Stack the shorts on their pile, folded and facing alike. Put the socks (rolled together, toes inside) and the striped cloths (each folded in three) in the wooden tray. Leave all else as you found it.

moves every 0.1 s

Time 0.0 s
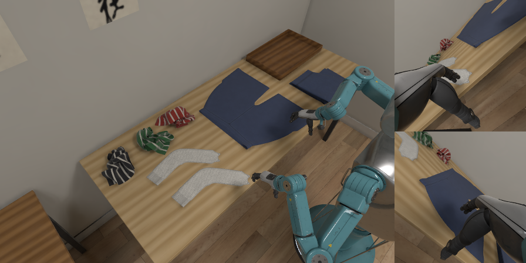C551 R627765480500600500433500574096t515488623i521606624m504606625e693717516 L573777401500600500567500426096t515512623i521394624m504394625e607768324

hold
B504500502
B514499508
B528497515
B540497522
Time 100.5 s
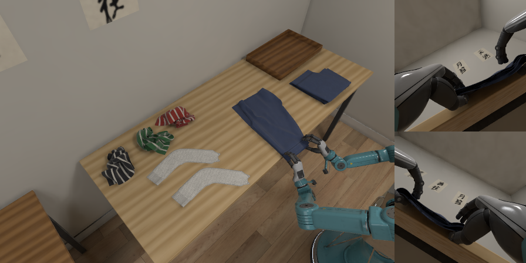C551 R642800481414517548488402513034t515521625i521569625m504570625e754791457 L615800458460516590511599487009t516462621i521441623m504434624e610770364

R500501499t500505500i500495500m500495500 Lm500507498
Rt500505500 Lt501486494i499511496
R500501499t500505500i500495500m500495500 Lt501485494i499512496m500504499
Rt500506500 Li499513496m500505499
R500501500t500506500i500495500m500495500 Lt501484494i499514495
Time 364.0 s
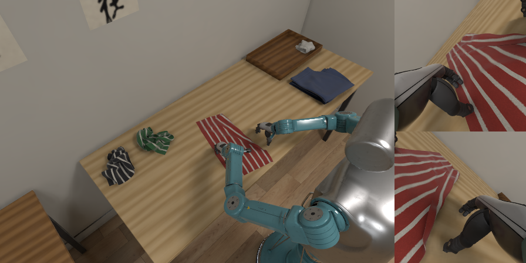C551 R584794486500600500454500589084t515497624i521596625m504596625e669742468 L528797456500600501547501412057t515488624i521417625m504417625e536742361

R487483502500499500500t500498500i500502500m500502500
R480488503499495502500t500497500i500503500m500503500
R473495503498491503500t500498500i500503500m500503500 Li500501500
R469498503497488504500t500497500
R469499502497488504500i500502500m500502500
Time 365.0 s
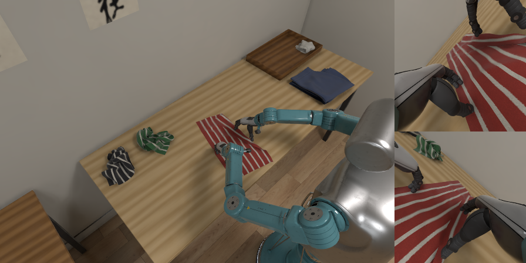C551 R556789487492599490427501569096t515490623i522604624m504604625e651736467 L528797456499600501547501412056t516489624i521418625m504417625e536742361

R489511500500496502500
R494515499500498501500
R494515498500499500500
R494515498500499500500 Lt499500501m499499501
R496514499500499500500
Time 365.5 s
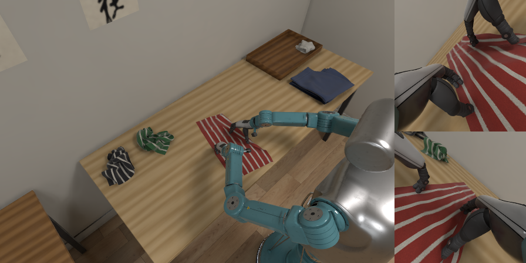C551 R552795486491599490424500565096t515490623i522604625m504604625e646737464 L528797456499600501547501412056t516489624i522418625m505417625e536742361

R502509503501501499500 Lt499500500i499500500
R508503507502503499500
R513502510501505498500
R514502510501505498500m499500500
R513501510501505498500
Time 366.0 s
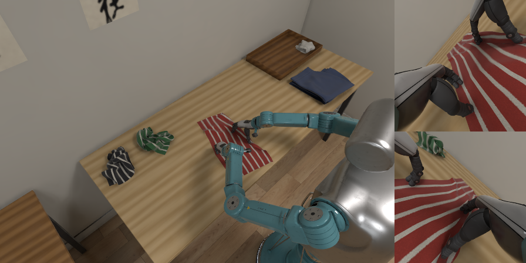C551 R556797490493599492427500569096t515490623i522604625m505605625e648738465 L528797456499600501547501412056t515489625i521418625m504417626e536742361

R513501510502505498500
R513501510502505498500 Lm500499500
R512501509501505498500m499499501
R513501510501506498500m499499501
R513501511501506498500
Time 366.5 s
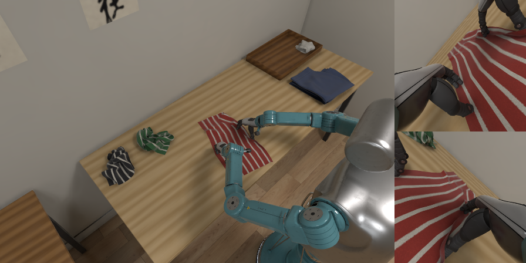C551 R563797495495600496434500575096t515490623i522604625m504605625e653739466 L528797456500600501547501412056t515489624i521418625m504417625e536742361

R513501511501507498500e506497504
R514501511501507498500 Lt500501500i501500500m500500501
R514501511501507498500m499499500
R513501510500507498500
R513501510501507498500
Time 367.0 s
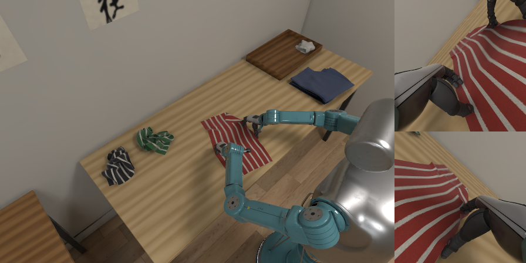C551 R570797501498600498444500583096t515490623i522604625m504604626e656738468 L528797456499600501547501412056t515489624i522418625m504417625e536742361

R513501510501507498500
R513501510501506498500
R513500510501506498500
R508500507i499500500m501501500
hold
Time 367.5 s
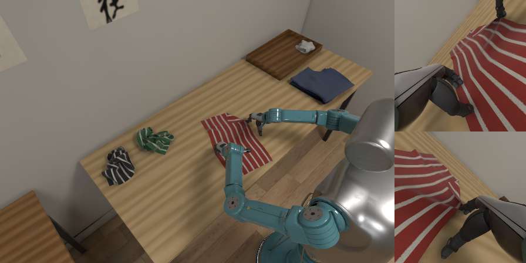C551 R576797506500600501453500588096t515490623i521604625m503604626e659738468 L528797456499600501547501412056t515489624i522418625m504418625e536742361

Lt501500500
hold
hold
hold
R501493497t500504501i500495501m500498500
R502486495t500509501i500491501m500493500 Lm501500500
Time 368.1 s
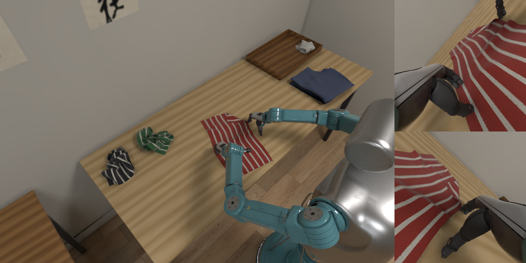C551 R576796505500600500452500588096t515490623i521603625m504604626e659738469 L528797456499600501547501412056t515489624i522418625m504418625e536742361

R503483494t500511501i500493501m500489500
R503484492t500510501i500494500m500489500
R500490483m500495500 Li499500500
R496497473500501500500t500503499i500495500m500495500e499502499 Lm499500500
R494501468t500488498m500495500 Lt499500500
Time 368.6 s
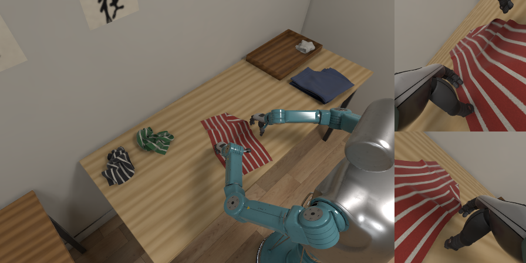C551 R576790496500600501453499588073t515504625i521592626m504591626e662738470 L528797456500600501547501412056t515489624i521418625m504417625e536742361

R494501468i500494500m500493500
R494501467i500491500
R494501469i501497500m500495500
R496506480i501497500m500496500
R498511492t500503501i500500499m500499500 Lm500500501
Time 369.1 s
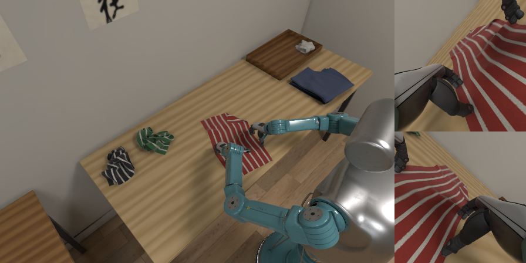C551 R574792482500600501453499588077t515492624i521585626m504583626e659742466 L528797456500600501547501412056t515489624i521418625m504417625e536742361

R499514497t500510502i500495500m500498500
R499514498t500504500i500498500m500499500
R499513498t500507499
R499512498t500506499
R499508499t500508499
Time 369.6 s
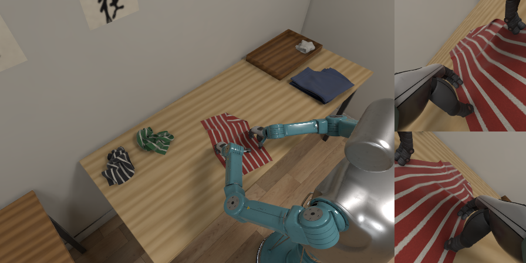C551 R574798481500600501453499588065t515502625i521582626m504582625e659744464 L528797456499600501547501412056t515489624i521418625m504417625e536742361

R500504499t500507500i500499500
Rt500507500i500493499m500496499
Rt501514500i500487499m500492499 Lm500501500
Rt501520499i499485498m500490499 Lt500500499
Rt501520498i499488498m500491499 Lt500499500i500501500
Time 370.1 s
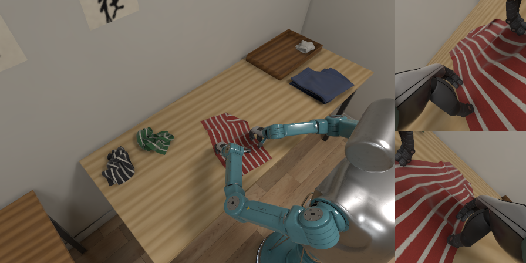C551 R574798480500600500453500588040t515516624i521568624m504574624e659744464 L528797456499600501547501412056t515489624i521418625m504417625e536742361

Rt501515498i500491498m500492499 Lt501491500i500506500m500503500
Rt501506499i500495500m500493500 Lt501483498i500511499m500506499
Rt500500501i500498501 Lt501481497i500513498m500507499
Rt500497501m500496501 Lt501487498i500509499m500507499
Ri500501501m500498501 Lt500495500
